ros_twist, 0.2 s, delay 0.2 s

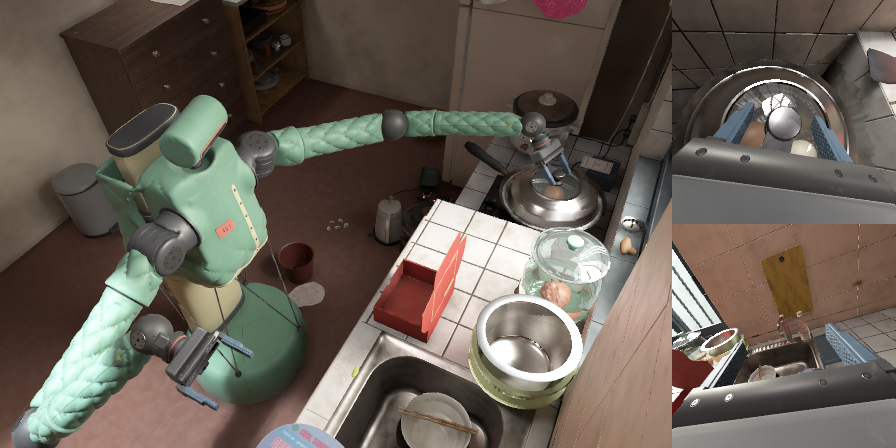R 601 -502 579, 100 3 -7, 3 -100 -8, 110. L 994 768 267, 67 -23 -71, -33 -94 0, 80. Base. Camera 1100 -790 1537, -40 57 -72, 86 51 -7

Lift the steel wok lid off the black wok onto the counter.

right_twist: {linear: {x: 0.000, y: 0.000, z: 0.000}, angular: {x: 0.00, y: 0.00, z: 0.00}}
right_gripper: {position: 0.110}
left_twist: {linear: {x: 0.000, y: 0.001, z: 0.002}, angular: {x: 0.00, y: 0.00, z: 0.00}}
left_gripper: {position: 0.080}
cmd_vel: {linear: {x: 0.000, y: 0.000}, angular: {z: 0.00}}
